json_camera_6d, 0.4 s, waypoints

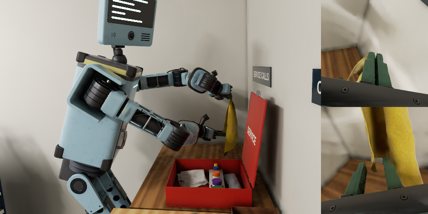R 344 147 1379, 94 12 33, 31 14 -94, 31. L 360 -54 1312, 67 30 68, 72 -6 -69, 2. Base. Camera 1285, -6 -99 -16
{"right": {"position": [0.344, 0.147, 1.379], "rotation": [0.162, -0.982, -0.096, 0.311, 0.144, -0.939], "gripper": 0.031}, "left": {"position": [0.360, -0.054, 1.312], "rotation": [0.165, -0.953, 0.254, 0.723, -0.059, -0.688], "gripper": 0.002}, "base": [0.000, 0.000, 0.000]}

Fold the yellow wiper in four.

{"right": {"position": [0.344, 0.146, 1.379], "rotation": [0.164, -0.982, -0.096, 0.310, 0.144, -0.940], "gripper": 0.023}, "left": {"position": [0.360, -0.054, 1.312], "rotation": [0.165, -0.953, 0.254, 0.723, -0.059, -0.688], "gripper": 0.005}, "base": [0.000, 0.000, 0.000]}
